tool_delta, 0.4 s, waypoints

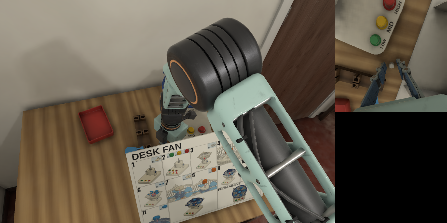R 38 785 390, 0 100 -1, 72 -1 -69, 36. Base. Camera 807, 4 81 58, 100 -4 0

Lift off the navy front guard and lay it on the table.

R538484351500500500526 B500500500
